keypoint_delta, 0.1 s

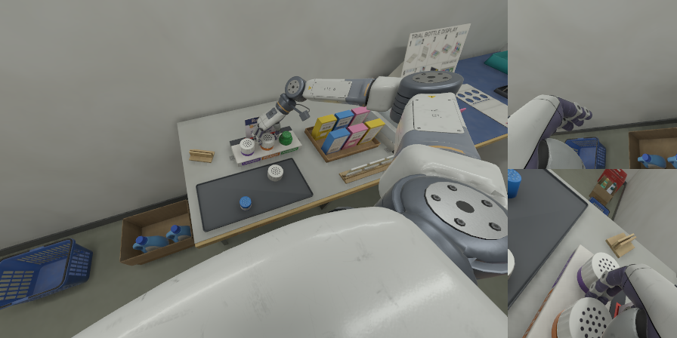R 56 531 495, 0 100 0, -95 0 -30, 56, tips 15 10 125, 24 81 125, 6 81 126, -10 43 56, -22 42 51. L -437 151 128, 0 100 0, 73 0 -68, 96, tips 15 12 123, 21 -106 124, 4 -106 125, -13 -107 122, -28 -104 102. Base. Head -26 57. Camera 602, 0 84 54, 100 0 0

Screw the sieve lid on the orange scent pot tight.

R500500500501500519498500482t500495500i500506500m500506500r500499502l500499502 L500500500 B500500500
